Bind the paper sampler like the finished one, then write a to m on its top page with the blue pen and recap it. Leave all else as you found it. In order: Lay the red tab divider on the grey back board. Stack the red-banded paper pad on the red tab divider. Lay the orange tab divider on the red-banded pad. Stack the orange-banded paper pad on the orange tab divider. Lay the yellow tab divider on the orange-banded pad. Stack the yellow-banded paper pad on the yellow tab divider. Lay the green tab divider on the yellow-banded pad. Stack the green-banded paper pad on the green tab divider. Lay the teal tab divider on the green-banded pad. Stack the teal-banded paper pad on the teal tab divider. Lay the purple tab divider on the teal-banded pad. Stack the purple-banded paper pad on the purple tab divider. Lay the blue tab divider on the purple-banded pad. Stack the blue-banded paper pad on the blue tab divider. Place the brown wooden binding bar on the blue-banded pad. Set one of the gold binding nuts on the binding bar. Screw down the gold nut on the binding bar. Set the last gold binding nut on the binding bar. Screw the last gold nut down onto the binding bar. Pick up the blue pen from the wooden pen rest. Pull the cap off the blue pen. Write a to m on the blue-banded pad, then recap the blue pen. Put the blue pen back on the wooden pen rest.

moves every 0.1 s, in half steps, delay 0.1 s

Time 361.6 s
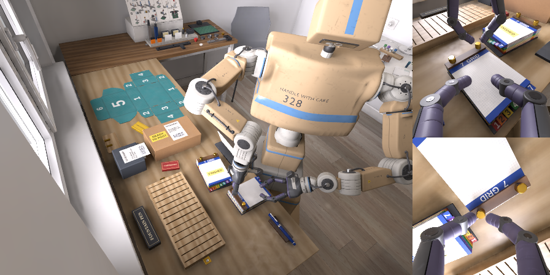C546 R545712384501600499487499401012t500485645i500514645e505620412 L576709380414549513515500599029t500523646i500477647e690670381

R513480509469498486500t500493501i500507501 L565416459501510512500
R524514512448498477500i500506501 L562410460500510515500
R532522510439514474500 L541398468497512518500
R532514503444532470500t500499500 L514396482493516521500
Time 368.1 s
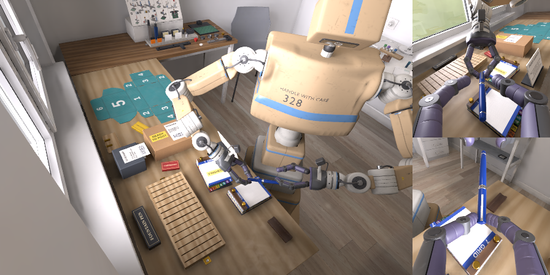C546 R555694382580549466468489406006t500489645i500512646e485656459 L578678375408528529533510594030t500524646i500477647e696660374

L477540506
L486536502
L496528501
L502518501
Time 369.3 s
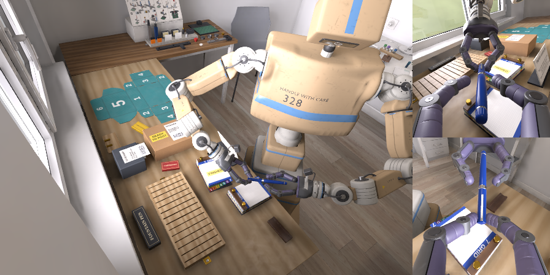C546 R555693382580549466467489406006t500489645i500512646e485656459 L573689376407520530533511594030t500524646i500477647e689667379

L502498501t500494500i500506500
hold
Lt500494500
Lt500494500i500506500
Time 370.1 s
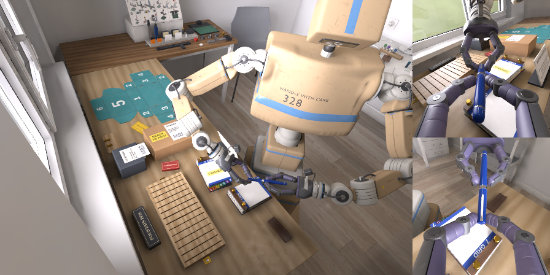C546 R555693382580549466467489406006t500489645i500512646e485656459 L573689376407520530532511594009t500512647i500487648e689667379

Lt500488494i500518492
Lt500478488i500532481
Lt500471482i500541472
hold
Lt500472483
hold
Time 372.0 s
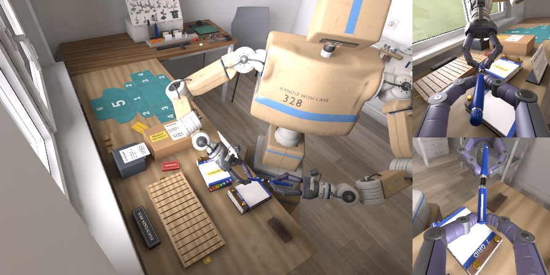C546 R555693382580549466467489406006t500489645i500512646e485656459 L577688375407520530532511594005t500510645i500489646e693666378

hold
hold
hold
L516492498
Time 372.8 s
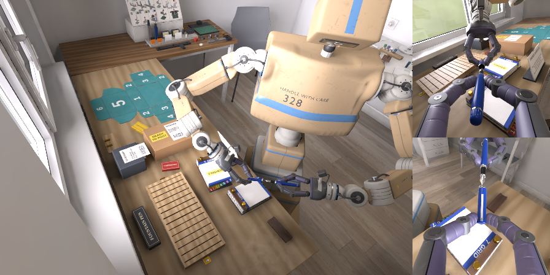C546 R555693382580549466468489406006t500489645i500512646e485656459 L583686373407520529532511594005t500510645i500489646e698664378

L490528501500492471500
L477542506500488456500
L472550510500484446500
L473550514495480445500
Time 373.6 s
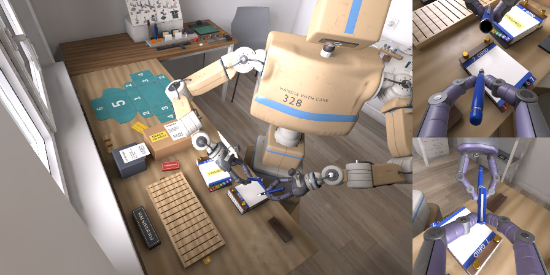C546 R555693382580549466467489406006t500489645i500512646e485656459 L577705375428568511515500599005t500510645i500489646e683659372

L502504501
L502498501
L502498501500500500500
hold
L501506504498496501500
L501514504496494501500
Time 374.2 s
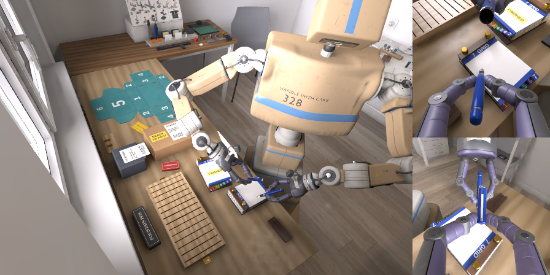C546 R555693382580549466467489406006t500489645i500512646e485656459 L577708375429569510515500599005t500510645i500489646e681658372

L507516502496496501500
L513512501
L516512498
L516510498
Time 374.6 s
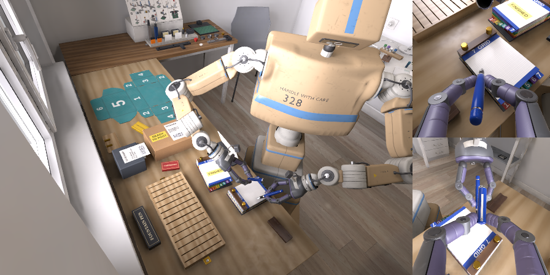C546 R555693382580549466467489406006t500489645i500512646e485656459 L578711375428569507512502599005t500510645i500489646e683661374

L512504499
hold
L502498501
hold
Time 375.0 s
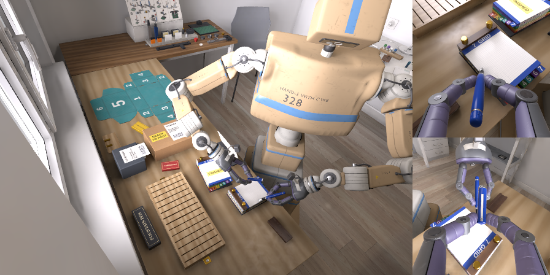C546 R555693382580549466468489406006t500489645i500512646e485656459 L580713374428569507512502599005t500510645i500489646e685662374

hold
hold
hold
L501498498t500473485i500540472
L501498496
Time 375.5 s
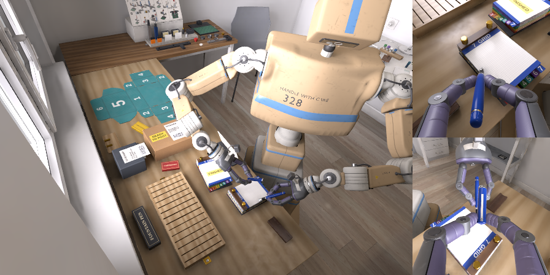C546 R555693382580549466467489406006t500489645i500512646e485656459 L580713374428569507512502599005t500510645i500489646e685662375

L503496497
L508496498
L511498501
L510498506
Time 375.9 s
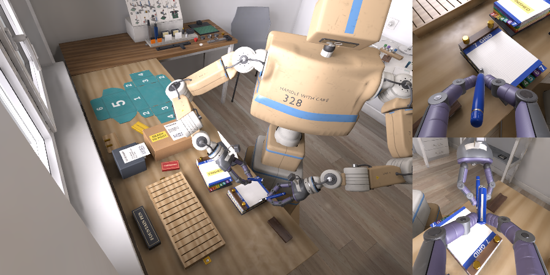C546 R555693382580549466467489406006t500489645i500512646e485656459 L580713373428569507512503599005t500510645i500489646e686662374

L505498509
L500498508
L495498505
L494496502
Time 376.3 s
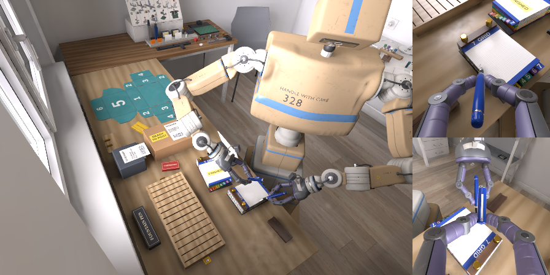C546 R555693382580549466468489406006t500489645i500512646e485656459 L581713374428569507512503599005t500510645i500489646e686662375

L496496499
L495498497
hold
hold
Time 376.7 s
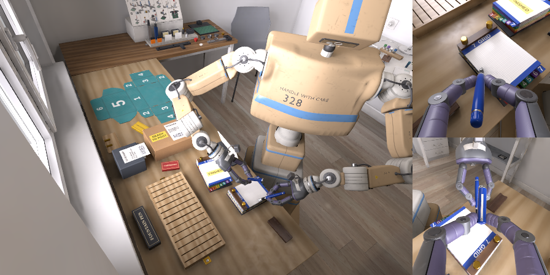C546 R555693382580549466467489406006t500489645i500512646e485656459 L579713374428569507512502599005t500510645i500489646e685662375

L505496505
L510496506
L512498505
L510498506
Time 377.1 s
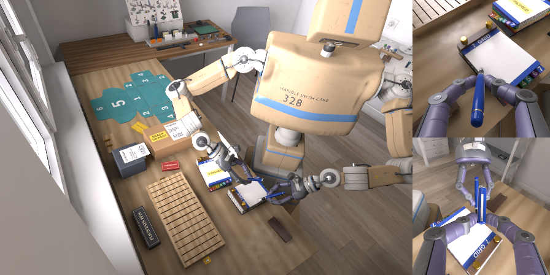C546 R555693382580549466468489406006t500489645i500512646e485656459 L580713375428569507512502599005t500510645i500489646e685662375

L501496504
L493492504
L486488502
L483490499
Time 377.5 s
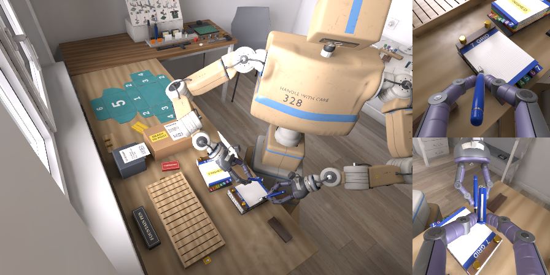C546 R555693382580549466468489406006t500489645i500512646e485656459 L580712375428569507512502599005t500510645i500489646e685662375

L487496497
L495502497
L504504499
L511506501
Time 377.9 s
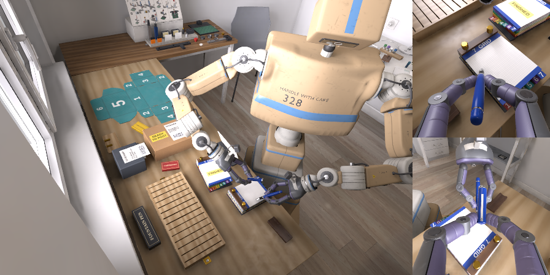C546 R555693382580549466467489406006t500489645i500512646e485656459 L577712374428569507512502599005t500510645i500489646e682662374

L511502501
L509498504
L510496507
L515496508
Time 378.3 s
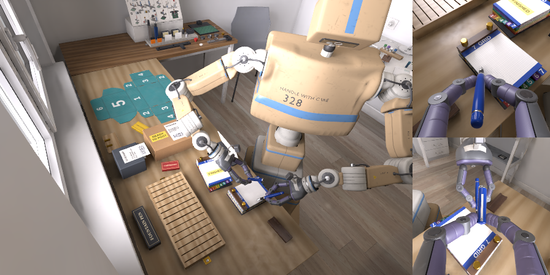C546 R555693382580549466468489406006t500489645i500512646e485656459 L578713375428569507512503599005t500510645i500489646e684662375

L512498507
hold
L501498502
L498498499
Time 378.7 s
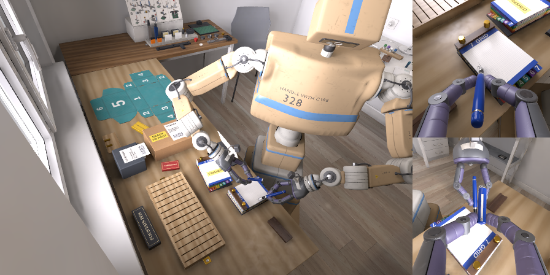C546 R555693382580549466467489406006t500489645i500512646e485656459 L580713376428569507512503599005t500510645i500489646e686663375

L495498497
L494496500
L495496504
L497498505
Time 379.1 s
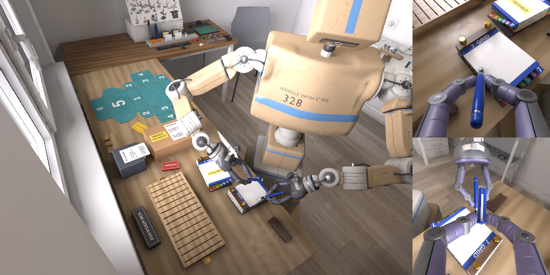C546 R555693382580549466467489406006t500489645i500512646e485656459 L579713375428569507512502599005t500510645i500489646e684663375

L502498508
L507498509
L508498506
L509496502
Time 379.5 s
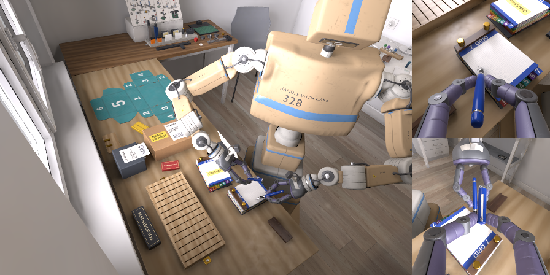C546 R555693382580549466468489406006t500489645i500512646e485656459 L579713376428569507512502599005t500510645i500489646e685663375

L508496498
L505498496i500541471
L503498495
L501496496
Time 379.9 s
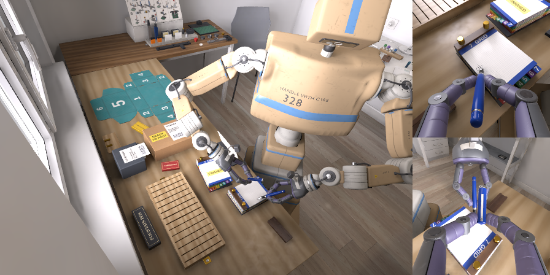C546 R555693382580549466467489406006t500489645i500512646e485656459 L580713376428569507512502599005t500510645i500489646e685663375

L496492501
L491490505
L486490510e484492494
Rt500526485i500461474 L485492514
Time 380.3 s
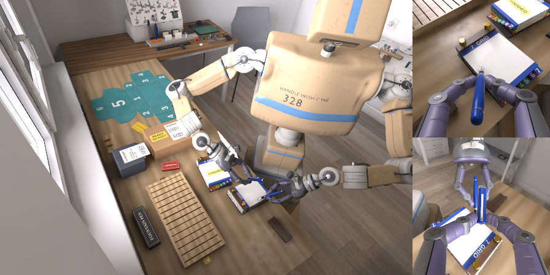C546 R555693382580549466467489406006t500489645i500512646e485656459 L579712376428569507512502599005t500510645i500489646e684663375

L493498512
L502504508
L507506504
L510504499
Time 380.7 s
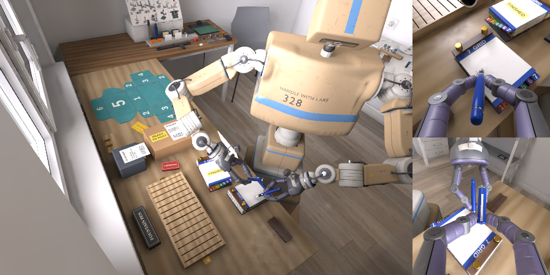C546 R555693382580549466467489406006t500489645i500511646e485656459 L577712378428569507512502599005t500510645i500489646e682662375

L508500498
L503496497
L505496496
L508498498
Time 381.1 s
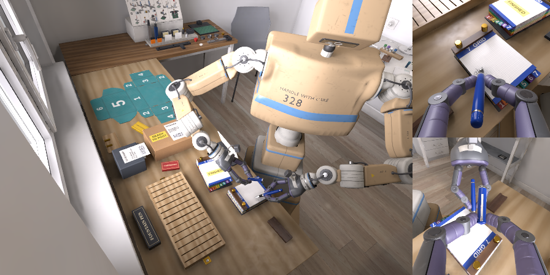C546 R555693382580549466467489406006t500489645i500511646e485656459 L578713377428569507512502599005t500510645i500489646e683663375

L509498502
L508498506
L505498509
L500498508
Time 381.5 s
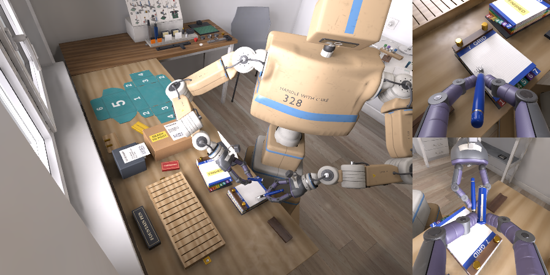C546 R555693382580549466468489406006t500489645i500511646e485656459 L579713377428569507512503599005t500510645i500489646e684663375

hold
L497496503
L493492504
L489488505
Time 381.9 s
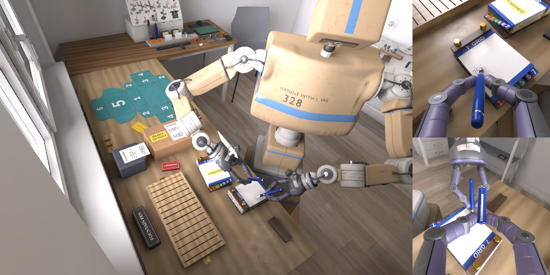C546 R555693382580549466467489406006t500489645i500511646e485656459 L578713378428569507512502599005t500510645i500489646e684663375

L488490508
L490494509
L494496508
hold
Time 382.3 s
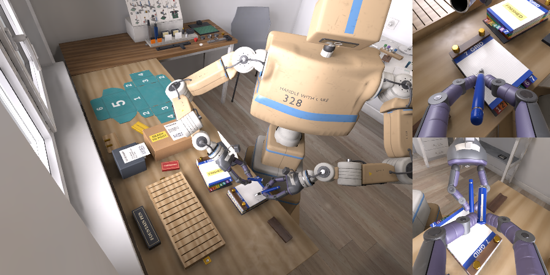C546 R555693382580549466467489406006t500489645i500511646e485656459 L576712380428569507512502599005t500510645i500489646e681663375

hold
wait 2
L506498500
L508502500
L510504499
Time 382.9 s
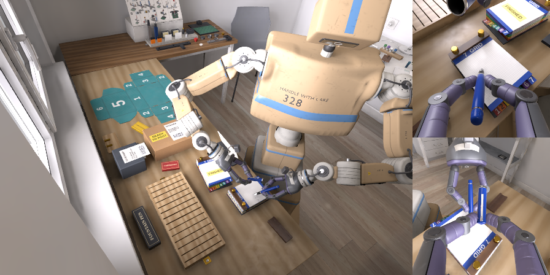C546 R555693382580549466468489406006t500489645i500511646e485656459 L575712380428569507512502599005t500510645i500489646e681663375

L510506499
L506502498
L501498498
L503496497
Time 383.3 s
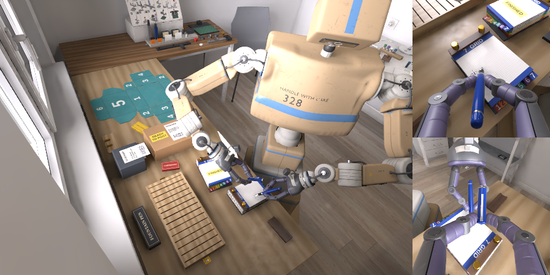C546 R555693382580549466468489406006t500489645i500511646e485656459 L577713379428569507512502599005t500510645i500489646e683664376

L506498498
L508498500
L509496504
L508496506
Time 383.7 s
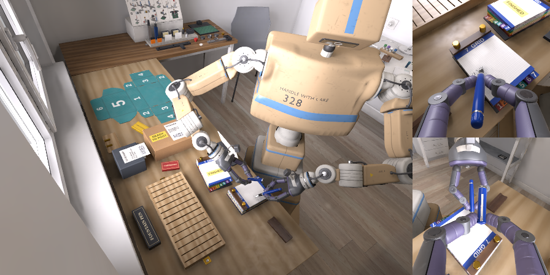C546 R555693382580549466467489406006t500489645i500511646e485656459 L577713379428569507512503599005t500510645i500489646e683663376

L504498507
L500498506
L495498505
L494498502
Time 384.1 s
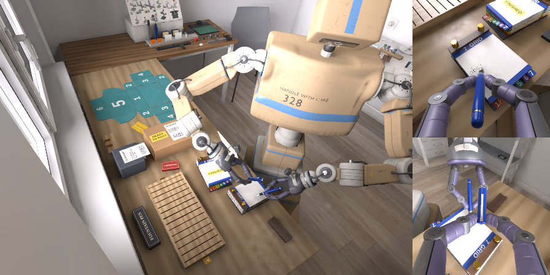C546 R555693382580549466468489406006t500489645i500511646e485656459 L578713380428569507512502599005t500510645i500489646e684664376

L493498496
L492496494
L493496496
hold
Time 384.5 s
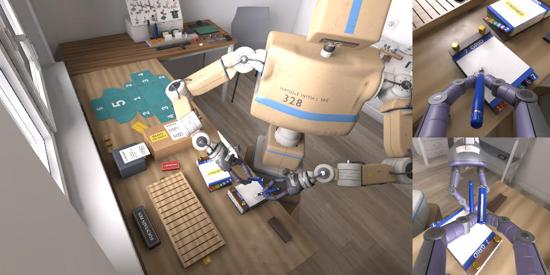C546 R555693382580549466467489406006t500489645i500511646e485656459 L576713379428569507512502599005t500510645i500489646e682664376

hold
L505498503
L510498506
L513498509
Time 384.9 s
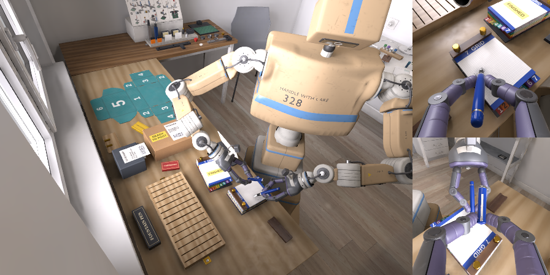C546 R555693382580549466467489406006t500489645i500511646e485656459 L576713379428569507512502599005t500510645i500489646e681664376

L515498508
L510496506
L503494503
L492490502
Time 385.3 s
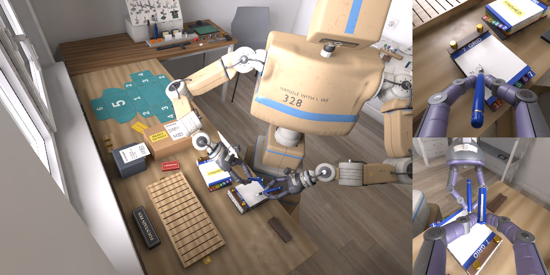C546 R555693382580549466468489406006t500489645i500511646e485656459 L578713380428569507512503599005t500510645i500489646e683664376

L487488504
L492494502
L502502501
L509506502
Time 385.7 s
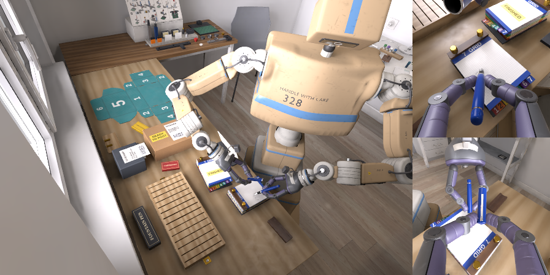C546 R555693382580549466467489406006t500489645i500511646e485656459 L576712380428569507512503599005t500510645i500489646e681664376

L509504502
L504500505
L498496509
L498496507
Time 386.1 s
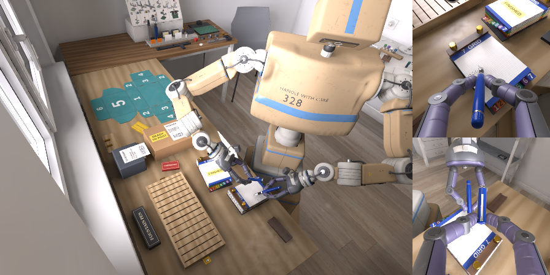C546 R555693382580549466468489406006t500489645i500511646e485656459 L577713381428569507512503599005t500510645i500489646e682664376

L499498504
L500498500
L499498496
L501496496
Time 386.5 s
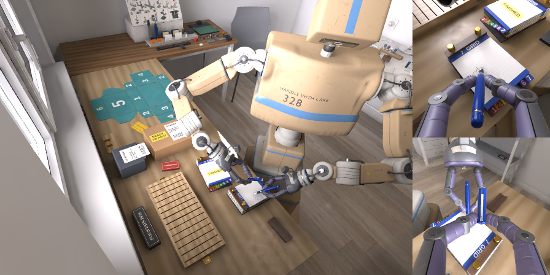C546 R555693382580549466467489406006t500489645i500511646e485656459 L576713381428569507512502599005t500510645i500489646e682665376

L503496495
L508498498e505492495
L511498501
L510498506
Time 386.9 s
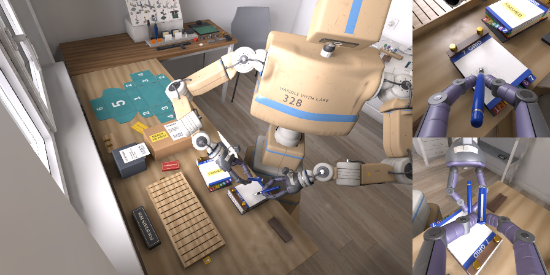C546 R555693382580549466467489406006t500489645i500511646e485656459 L576713380428569507512503599005t500510645i500489646e682663376

L507498509
L502498508
L500498506
L497496505
